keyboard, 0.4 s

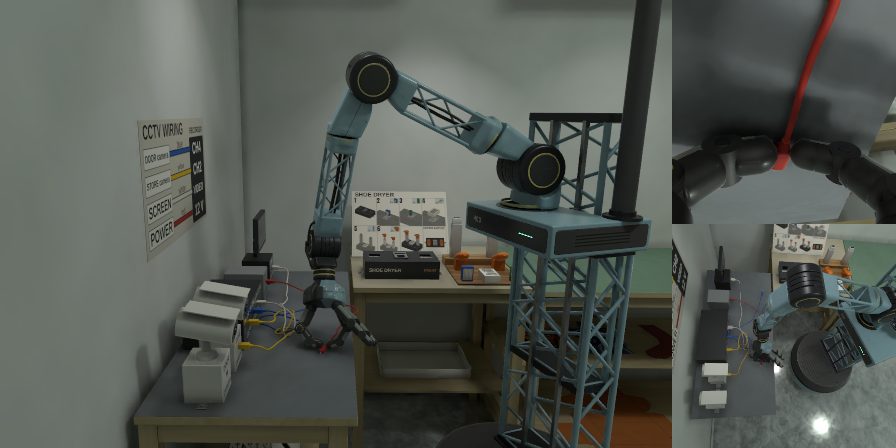R -25 604 1267, 2 88 -47, 98 -10 -15, 8, tips 0 -17 158, 30 124 157, 0 15 161, -30 122 159. Camera 611, 0 21 98, 100 -1 0

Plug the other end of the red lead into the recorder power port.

> x8 thumb 0 11 -7 index 0 -9 7 middle 0 -17 -12 ring 0 -12 9
